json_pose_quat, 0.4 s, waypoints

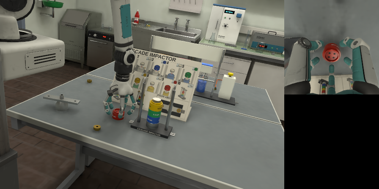R 471 -138 36, 0 0 -100, 77 64 0, 77, tips 0 -47 146, 45 -14 146, 27 38 146, -27 38 146, -45 -14 146. Base. Camera -356 -601 522, 85 37 -38, 45 -88 14
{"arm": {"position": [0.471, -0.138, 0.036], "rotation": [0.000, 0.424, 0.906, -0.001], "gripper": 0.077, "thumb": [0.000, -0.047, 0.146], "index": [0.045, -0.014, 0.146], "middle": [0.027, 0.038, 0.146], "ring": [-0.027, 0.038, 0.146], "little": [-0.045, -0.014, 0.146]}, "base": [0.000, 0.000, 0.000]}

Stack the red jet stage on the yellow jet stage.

{"arm": {"position": [0.471, -0.138, 0.026], "rotation": [0.001, 0.424, 0.906, -0.001], "gripper": 0.052, "thumb": [0.000, -0.036, 0.145], "index": [0.033, -0.010, 0.145], "middle": [0.021, 0.028, 0.145], "ring": [-0.020, 0.027, 0.145], "little": [-0.032, -0.011, 0.145]}}
